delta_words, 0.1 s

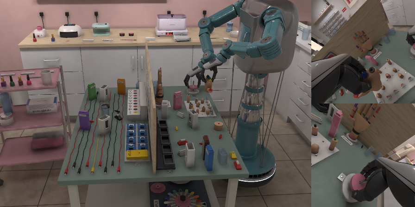R 251 871 1986, 1 100 -2, -100 1 -5, 50, tips 16 12 124, 22 76 125, 4 76 125. L 305 718 1723, 0 100 0, 100 0 5, 25, tips 15 -25 124, 22 -64 125, 4 -65 125. Base. Camera 921, 0 45 89, 100 0 0

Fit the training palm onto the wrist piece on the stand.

R right 1 down 13 near 1 tipaway 0 close 15t501508499i499495499m500497499 L up 1 close 15t502480494i499513496m500508497 B500500500
